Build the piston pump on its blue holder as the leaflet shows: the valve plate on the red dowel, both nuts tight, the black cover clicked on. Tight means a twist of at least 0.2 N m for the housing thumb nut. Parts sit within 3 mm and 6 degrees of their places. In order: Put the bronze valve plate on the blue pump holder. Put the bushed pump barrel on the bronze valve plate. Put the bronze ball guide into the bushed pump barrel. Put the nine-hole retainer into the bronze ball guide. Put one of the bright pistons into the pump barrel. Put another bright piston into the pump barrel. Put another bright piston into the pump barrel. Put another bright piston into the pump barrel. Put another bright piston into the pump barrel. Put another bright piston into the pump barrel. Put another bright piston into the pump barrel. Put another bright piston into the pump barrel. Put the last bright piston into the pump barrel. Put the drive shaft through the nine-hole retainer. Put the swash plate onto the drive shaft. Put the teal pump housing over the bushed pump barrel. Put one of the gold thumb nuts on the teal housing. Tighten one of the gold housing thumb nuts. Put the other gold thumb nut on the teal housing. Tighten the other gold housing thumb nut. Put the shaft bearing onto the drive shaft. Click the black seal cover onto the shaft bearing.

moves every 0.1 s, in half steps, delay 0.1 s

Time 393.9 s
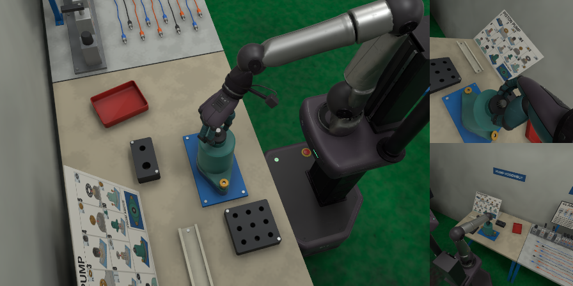C561 R506745393500600500426500433043t515516624i524574625m507575625r490543556l478541551e607669431

hold
R500492502
R500488502
R500496502
R502508502
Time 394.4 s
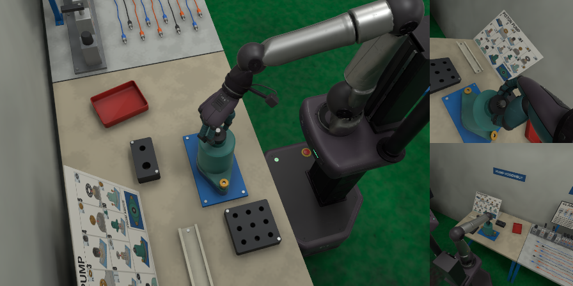C561 R506744393500600500426500433043t515516624i524574625m507575625r490543556l478541551e608669431

R502516502
R500518502
R500514502
hold
hold
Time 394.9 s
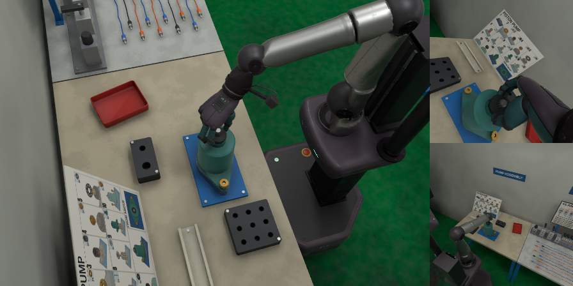C561 R506746393499600500426499433043t515516624i524574625m507574625r490543556l478541551e607669431

hold
R500506502
R500502502
R500498502
R500494502t502523495i498489498m500491498
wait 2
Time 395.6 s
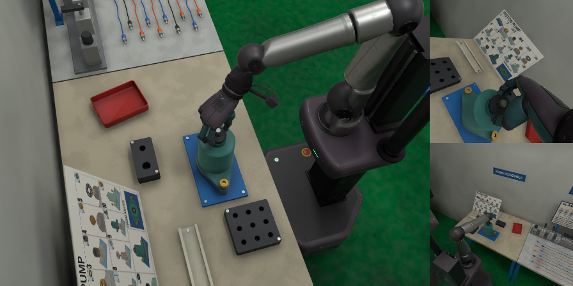C561 R506746393500600500426500433043t515516624i524574625m507575625r490543556l478541551e607669431

hold
R500492502
R500490502
R500492502
R500500502
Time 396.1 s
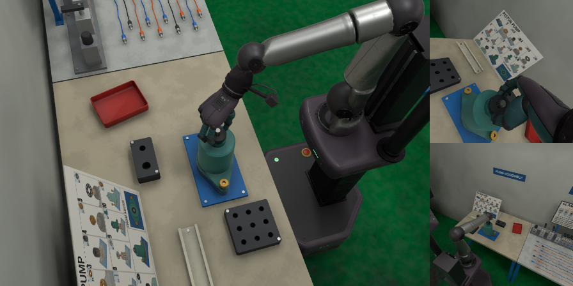C561 R506744393500600500426500433043t515517624i524574625m507575625r490543556l478541551e608669431

R500508502
R502514502
R500516502
R500516502
hold
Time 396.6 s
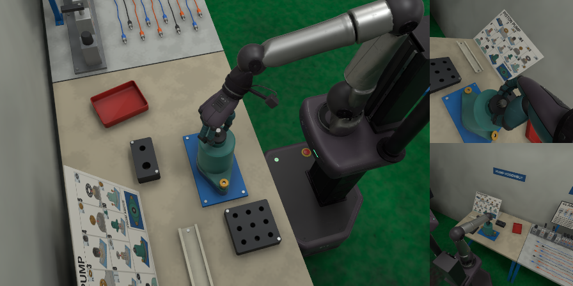C561 R506746393499600500426499433043t515516624i524574625m507575625r490543556l478541551e607669431

R500512502
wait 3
R500504502
R500500502
R500498502
R500496502
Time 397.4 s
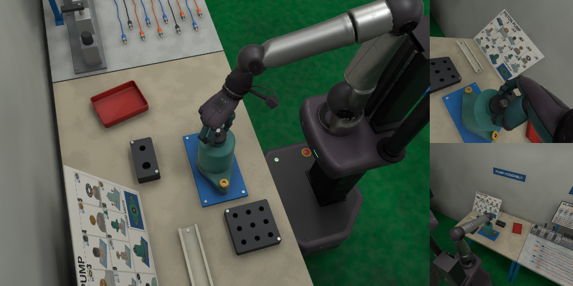C561 R506746393500600500426500433043t515516624i524574625m507575625r490543556l478541551e607669431

R500496502
R500496502
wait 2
R500500502t500512498i499494499m500495499
R500502502t499500500i500499500m500499500
Rt500498500i500502500m500502500
R500502502t500496500i500504500m500504500
Rt500491500i500512500m500511500r500499502l500499501
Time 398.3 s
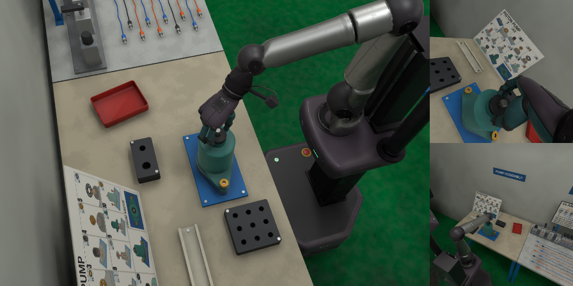C561 R506746393500600500426500433046t515514624i524575625m507576625r490543556l478541551e607669431

Rt500491500r500496503l501497503
Rt500496500i500507500r500499505l501498505
Rm499502500r500499504
Rt500507500i500496500m499495500r500500507l500500506
hold
